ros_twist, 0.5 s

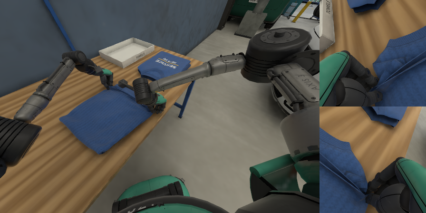R 466 -88 16, -6 8 -99, 70 -70 -10, 0, tips 14 43 124, 22 53 126, 4 43 124, -13 47 122, -27 49 110. L 688 123 17, -7 8 -99, -72 68 11, 0, tips 15 -36 125, 22 -50 126, 3 -48 126, -13 -47 122, -28 -49 110. Base. Head -15 42. Camera 151 -21 449, 59 -19 -78, -26 -97 4

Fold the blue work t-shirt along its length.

right_twist: {linear: {x: -0.003, y: 0.005, z: 0.020}, angular: {x: -0.01, y: 0.00, z: 0.00}}
right_gripper: {position: 0.000}
right_thumb: {thumb_x: 0.000, thumb_y: 0.000, thumb_z: 0.000}
right_index: {index_x: 0.000, index_y: 0.000, index_z: 0.000}
right_middle: {middle_x: 0.000, middle_y: 0.000, middle_z: 0.000}
right_ring: {ring_x: 0.000, ring_y: 0.000, ring_z: 0.000}
right_little: {little_x: 0.000, little_y: 0.000, little_z: 0.000}
left_twist: {linear: {x: -0.004, y: 0.003, z: 0.019}, angular: {x: -0.02, y: -0.01, z: 0.00}}
left_gripper: {position: 0.000}
left_thumb: {thumb_x: 0.000, thumb_y: 0.000, thumb_z: 0.000}
left_index: {index_x: 0.000, index_y: 0.000, index_z: 0.000}
left_middle: {middle_x: 0.000, middle_y: 0.000, middle_z: 0.000}
left_ring: {ring_x: 0.000, ring_y: 0.000, ring_z: 0.000}
left_little: {little_x: 0.000, little_y: 0.000, little_z: 0.000}
cmd_vel: {linear: {x: 0.000, y: 0.000}, angular: {z: 0.000}}
head: {pan: 0.00, tilt: 0.00}
